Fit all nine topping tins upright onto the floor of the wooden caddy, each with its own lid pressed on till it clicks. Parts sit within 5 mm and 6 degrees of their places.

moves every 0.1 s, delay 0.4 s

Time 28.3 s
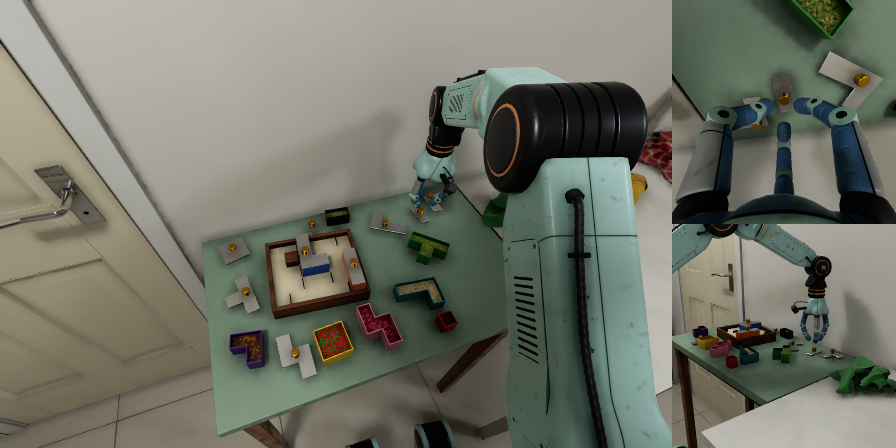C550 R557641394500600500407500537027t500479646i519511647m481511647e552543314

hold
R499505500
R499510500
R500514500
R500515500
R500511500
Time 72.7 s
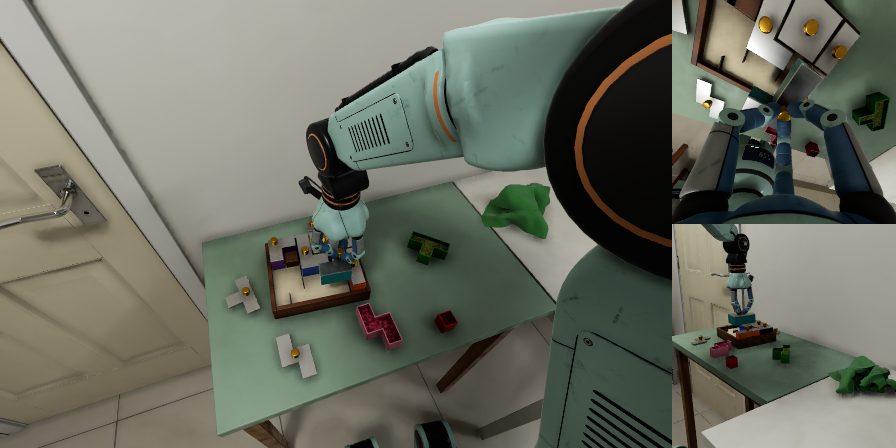C550 R502623340500600502597499525008t500488645i511507646m490506646e537513275

R500516500
R500516500
R500515500
R500513500
R500510500
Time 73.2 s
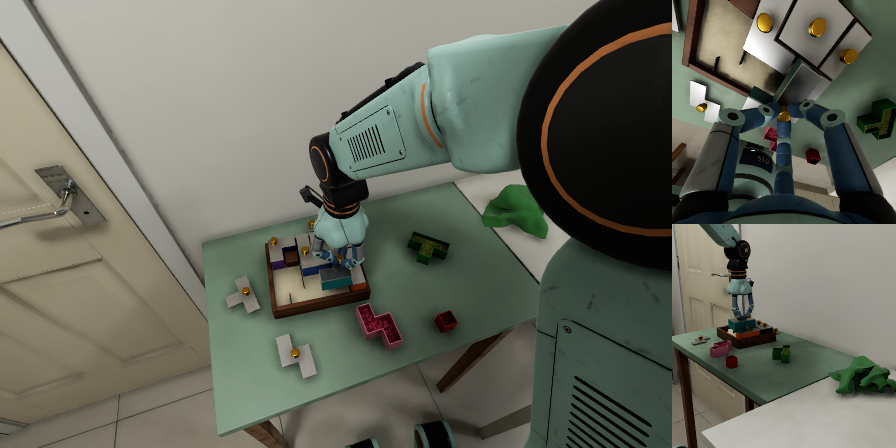C550 R502630340500600501597500526008t500488645i511507646m490506646e536514278

R500508499
R500506500
R500503500
hold
hold
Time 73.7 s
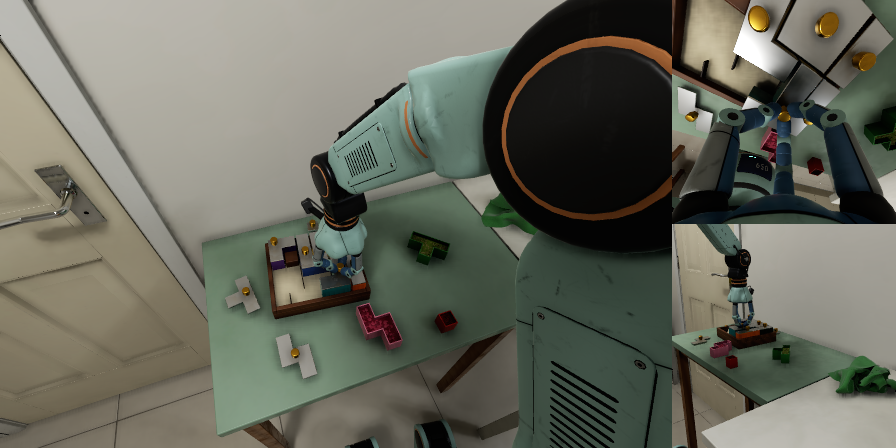C550 R502637340500600501597500526008t500488645i511507646m490506646e534517281

Rt500515492i481488487m520489487
Rt500501500i499500500m501500500
R500500500t500498500i502501500m498501500
R500499500t500496500i503502500m497502500
R500496500t500493499i506503499m494504499
R500492500t500492500i506503500m493504500
R499487497t500496500m495503500
R496485493t500499501i502501501
R489489481
